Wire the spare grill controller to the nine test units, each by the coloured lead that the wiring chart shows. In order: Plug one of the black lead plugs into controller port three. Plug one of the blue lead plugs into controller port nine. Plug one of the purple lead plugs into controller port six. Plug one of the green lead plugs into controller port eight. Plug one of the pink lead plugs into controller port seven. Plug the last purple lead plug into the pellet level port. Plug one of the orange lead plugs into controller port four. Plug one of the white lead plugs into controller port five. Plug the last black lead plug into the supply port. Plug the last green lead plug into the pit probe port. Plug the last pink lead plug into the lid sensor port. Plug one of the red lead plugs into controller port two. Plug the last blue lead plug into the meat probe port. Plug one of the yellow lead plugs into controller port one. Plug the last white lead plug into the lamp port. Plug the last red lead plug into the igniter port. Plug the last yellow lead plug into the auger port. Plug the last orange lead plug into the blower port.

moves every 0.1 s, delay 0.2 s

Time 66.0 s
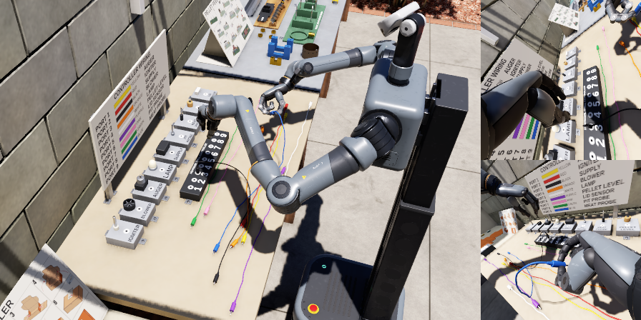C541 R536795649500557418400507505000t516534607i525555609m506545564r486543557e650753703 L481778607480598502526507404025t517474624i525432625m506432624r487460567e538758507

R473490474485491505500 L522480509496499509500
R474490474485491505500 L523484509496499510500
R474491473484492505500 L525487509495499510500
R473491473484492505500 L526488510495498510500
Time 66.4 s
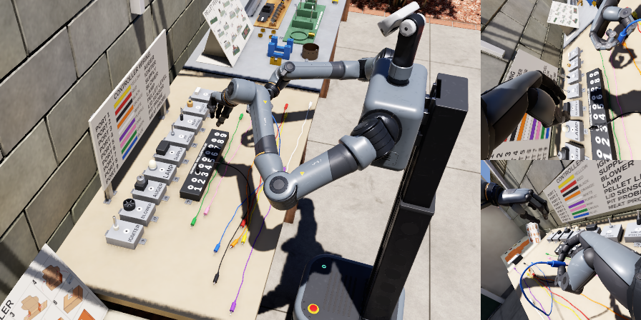C541 R524790637510536407401500489000t516534607i525555609m506545564r486543557e635769696 L490768610467594495527505404025t517474624i525432625m506432624r487460567e536755509

R473490473485491505500 L526489511495498511500
R474490474485491504500 L525489511495499511500
R475491474485492504500 L524489510495499510500
R476492476487493504500 L522490509496499509500
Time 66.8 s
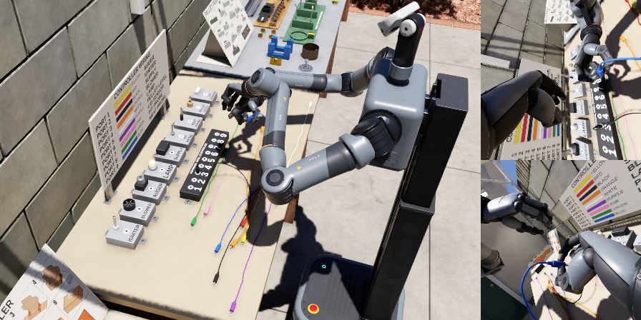C541 R513785624522515403403489477000t516534607i525555609m506545564r486543557e618779684 L500763614453587487529502404025t517474624i525432625m506432624r487460567e534754513

R482494481490494503500 L517492506497499507500
R489496488493496502500 L511495504497499505500
R495498494 L506498502
hold
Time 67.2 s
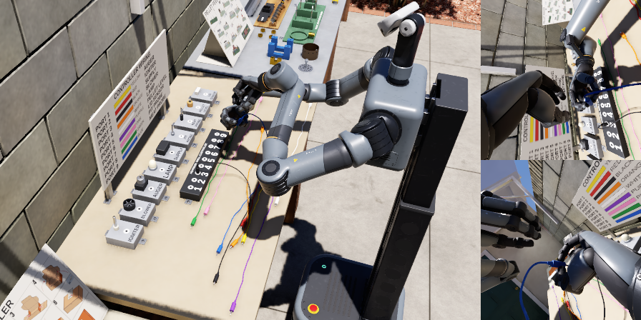C541 R505782615532498405407480469000t516534607i525555609m506545564r486543557e602782672 L508758617442580482530500405025t517474624i525432625m506432624r487460567e531751519

hold
hold
hold
hold
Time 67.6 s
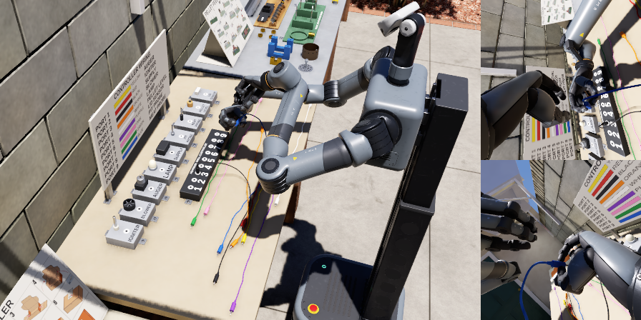C541 R504781614532497405407479469000t516534607i525555609m506545564r486543557e599781670 L509758618442579481531500405025t517474624i525432625m506432624r487460567e531751521

R501499500
R502499500
hold
hold
hold
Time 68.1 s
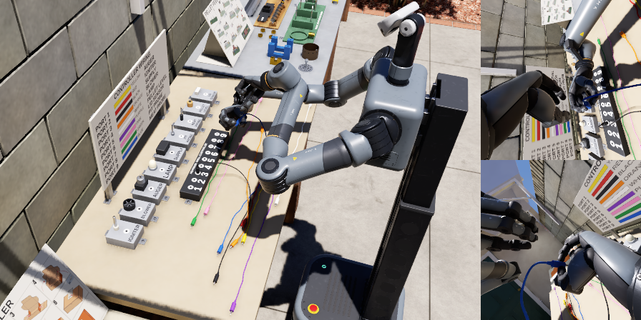C541 R504781614532497405407479469000t516534607i525555609m506545564r486543557e600782670 L509758618442579481531499405025t517474624i525432625m506432624r487460567e531751521

L500505500
L499512500
Rt505511495 L499520500
L499526500499499500500e504506495
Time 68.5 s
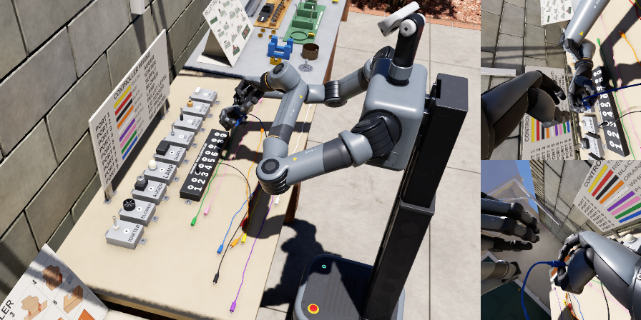C541 R504781614532497405407479469000t516534607i525555609m506545564r486543557e600782670 L509760618442579481531499405025t517474624i525432625m506432624r487460567e531751521

L499525500
L499522501
L500518501
L502512500
